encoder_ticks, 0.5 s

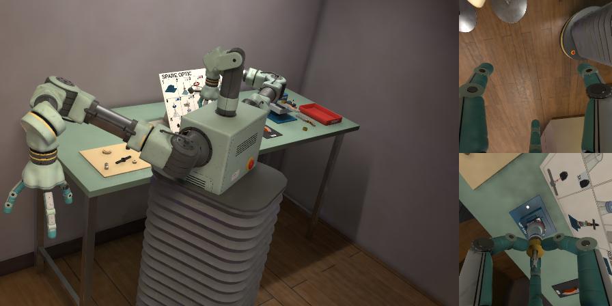R joints 126 87 -122 100 -124 114 -125, 364 -544 128, -2 1 -100, 18 -98 -2, 22, tips 0 -20 131, 17 9 132, -16 9 132. L joints 108 19 69 111 28 119 95, 187 578 258, 0 0 -100, 0 -100 0, 142, tips 0 82 147, 71 -41 147, -71 -41 147. Torso joints 378. Base. Camera -564 1287 987, 35 -82 -45, -87 -46 18
3480,3035,655,3188,632,3351,624,22,0,-20,131,17,9,132,-16,9,132,3279,2267,2838,3309,2369,3406,3129,142,0,82,147,71,-41,147,-71,-41,147,378,0,0,2048

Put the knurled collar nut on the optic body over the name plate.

3470,3038,653,3191,638,3333,634,7,0,-19,131,13,8,131,-13,8,131,3279,2267,2838,3309,2369,3406,3129,142,0,82,147,71,-41,147,-71,-41,147,378,0,0,2048
